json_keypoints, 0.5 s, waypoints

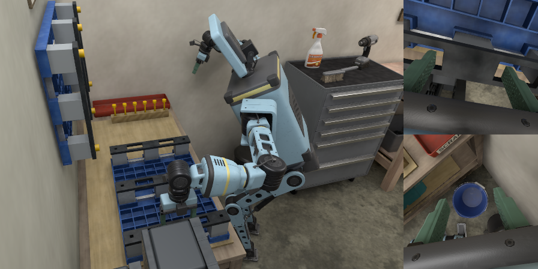R 455 -350 228, 37 3 -93, 9 -100 0, 61. L 280 715 126, 0 0 -100, -87 -50 0, 90. Base. Camera 104 1420 974, 13 -82 -56, -98 -19 5
{"right": {"points": [409.8, -354.2, 338.9, 451.3, -309.9, 227.8, 458.2, -390.3, 227.7]}, "left": {"points": [279.5, 714.8, 246.3, 232.1, 687.9, 126.1, 327.7, 742.7, 126.6]}, "base": [0.0, 0.0, 0.000]}

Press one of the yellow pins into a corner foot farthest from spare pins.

{"right": {"points": [410.1, -354.6, 338.8, 451.6, -310.3, 227.7, 458.5, -390.7, 227.5]}, "left": {"points": [325.4, 634.5, 290.7, 284.4, 597.3, 170.8, 376.6, 657.7, 171.2]}, "base": [0.0, 0.1, 0.000]}
